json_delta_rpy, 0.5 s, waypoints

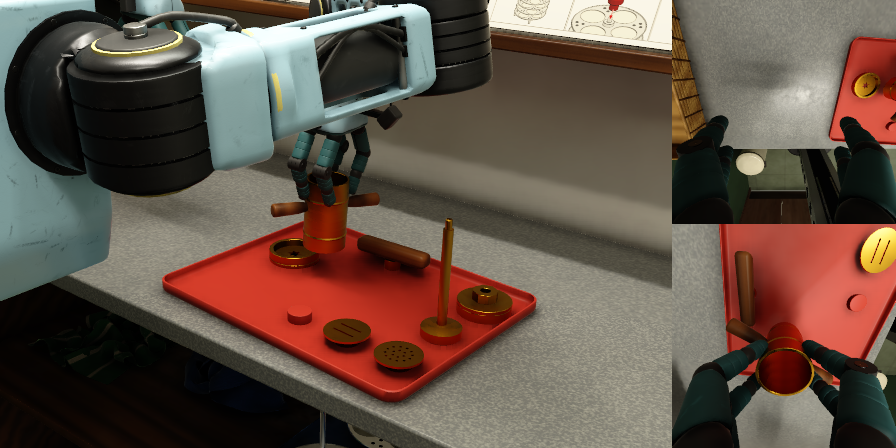R 522 -39 126, 0 7 -100, -100 -9 0, 33, tips 20 -23 129, 19 26 130, -19 29 131, -19 -27 131. L 489 250 234, 0 0 -100, 0 -100 0, 112, tips 19 66 131, 19 -66 131, -19 -66 131, -19 66 131. Camera -294 -685 502, 73 57 -38, 62 -79 2

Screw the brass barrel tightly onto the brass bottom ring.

{"right": {"position": {"x": 5.3, "y": 55.1, "z": -6.1}, "rotation": {"roll": 2.8, "pitch": -0.1, "yaw": 32.9}, "grip": 0.16, "thumb": {"thumb_x": -1.6, "thumb_y": 31.4, "thumb_z": -15.5}, "index": {"index_x": 0.0, "index_y": -49.6, "index_z": -33.0}, "middle": {"middle_x": 0.0, "middle_y": -52.0, "middle_z": -34.0}, "ring": {"ring_x": 0.0, "ring_y": 51.0, "ring_z": -34.0}}, "left": {"position": {"x": -0.2, "y": 0.6, "z": 0.1}, "rotation": {"roll": -0.1, "pitch": 0.0, "yaw": 0.1}}}
